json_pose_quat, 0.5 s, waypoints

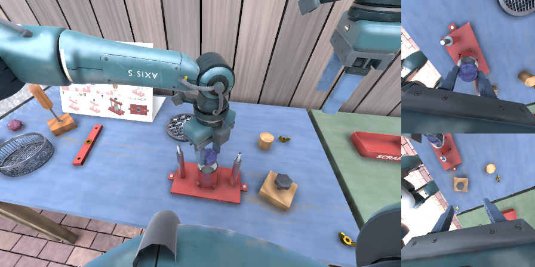R 336 -296 1156, 0 -1 -100, 87 -49 0, 68. L 371 -84 986, -1 0 -100, 50 -87 -1, 44. Base. Camera 109 -15 1328, 70 -13 -71, -18 -98 0
{"right": {"position": [0.336, -0.296, 1.156], "rotation": [0.002, 0.864, 0.504, -0.003], "gripper": 0.068}, "left": {"position": [0.371, -0.084, 0.986], "rotation": [0.003, -0.966, -0.259, 0.003], "gripper": 0.044}, "base": [0.000, 0.000, 0.000]}

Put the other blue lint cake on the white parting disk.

{"left": {"position": [0.370, -0.083, 0.980], "rotation": [0.002, -0.966, -0.259, 0.001], "gripper": 0.042}}
